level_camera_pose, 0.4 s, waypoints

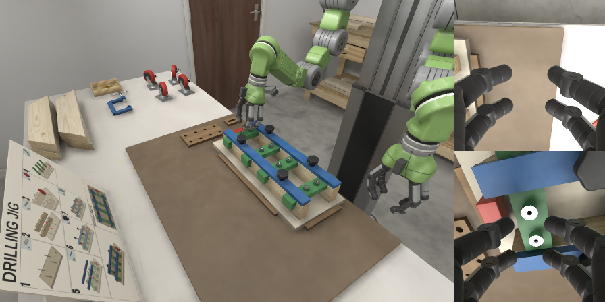R 66 492 807, -19 98 -5, 36 2 -93, 27, tips 18 -21 146, 18 22 146, -18 21 146, -18 -21 146. L 382 470 418, 0 100 0, 52 0 -85, 32, tips 18 24 147, 18 -24 147, -18 -24 147, -18 25 146. Base. Camera 1481, -1 61 79, 100 1 0
R516623452481598495536502407027t500500500i500500500m500500500r500500500 L595617355500600500552500415032t500500500i500500500m500500500r500500500 B500500500

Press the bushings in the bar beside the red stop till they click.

R516625451500600500552500414027t500499500m500501500r500499500 L595618354500600500552500415032
